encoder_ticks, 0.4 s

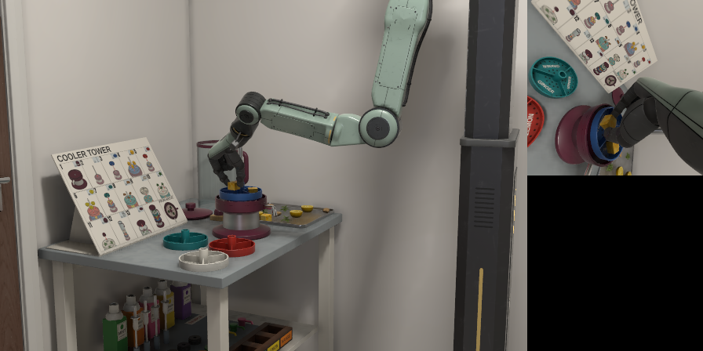R joints -5 4 99 -31 -73 10, 589 -68 168, -9 -40 -91, 98 -22 0, 13, tips 19 30 149, 22 72 150, 8 53 79, -13 50 71. Torso joints 832. Camera -238 1842 548, 35 -92 -17, -93 -36 -1
1996,2095,3175,1698,1222,2164,13,19,30,149,22,72,150,8,53,79,-13,50,71,832

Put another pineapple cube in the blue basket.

2013,2094,3154,1702,1251,2161,0,20,37,147,22,66,149,8,53,79,-13,49,71,832
